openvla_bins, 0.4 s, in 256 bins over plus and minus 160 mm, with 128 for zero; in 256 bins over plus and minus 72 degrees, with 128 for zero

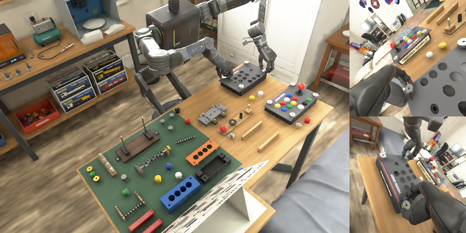R 274 -224 1425, 9 70 71, 96 14 -26, 17, tips 16 31 124, 24 63 125, 6 63 125, -10 43 56, -22 42 51. L 502 -261 1429, 10 70 71, -55 -55 63, 16, tips 14 -31 125, 24 -63 126, 6 -63 125, -10 -43 55, -22 -42 50. Base. Camera 1735, -10 -70 -70

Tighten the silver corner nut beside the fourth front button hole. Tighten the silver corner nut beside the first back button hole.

128 128 128 133 164 163 7 129 130 128 128 128 128 128 127 128 128 128 128 128 128 128 128 129 127 133 163 163 4 128 129 129 128 128 128 128 128 128 128 128 128 128 128 128 128 128 128
